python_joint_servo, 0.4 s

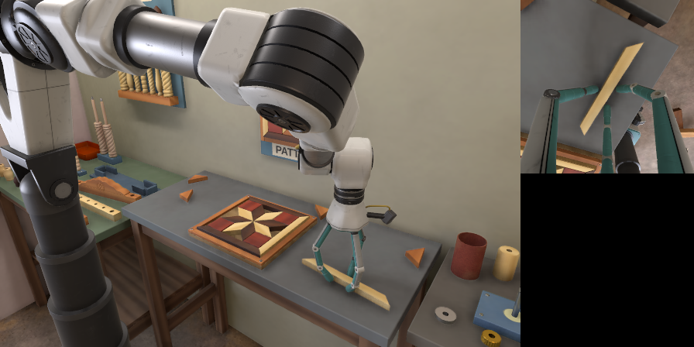R joints 24 85 -62 112 68 -57 -140, 359 -515 17, 0 0 -100, -99 13 0, 41, tips 0 -27 199, 23 13 200, -24 14 200. Torso joints 495. Base. Camera -253 -787 563, 71 58 -40, 62 -78 -4
arm.servo_j([0.413, 1.481, -1.081, 1.955, 1.190, -1.002, -2.449])
arm.gripper.move(0.041)
arm.move_thumb(0.000, -0.027, 0.199)
arm.move_index(0.023, 0.013, 0.200)
arm.move_middle(-0.024, 0.014, 0.200)
torso.move(0.495)
base.move(0.000, 0.000, 0.000)

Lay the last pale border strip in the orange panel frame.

arm.servo_j([0.411, 1.478, -1.083, 1.954, 1.186, -1.000, -2.446])
arm.gripper.move(0.032)
arm.move_thumb(0.000, -0.019, 0.199)
arm.move_index(0.018, 0.011, 0.200)
arm.move_middle(-0.019, 0.011, 0.200)
